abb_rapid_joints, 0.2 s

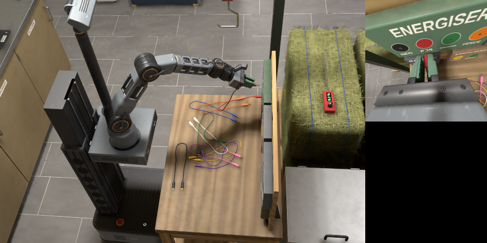R joints -27 30 90 -82 22 -85, 663 234 263, 86 2 -52, 3 -100 0, 11. Torso joints 524. Base. Camera 699 -1162 1812, -17 59 -79, 98 14 -10
MoveAbsJ [-27.5,30.5,90.1,-81.9,22.3,-84.7], vmax, fine, tool0;
g_MoveTo 11.4;
Set_torso [523.9];
Set_base [0.0,0.0,0.0];

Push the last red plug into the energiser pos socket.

MoveAbsJ [-27.4,31.3,88.0,-77.1,23.0,-89.2], vmax, fine, tool0;
g_MoveTo 0.0;
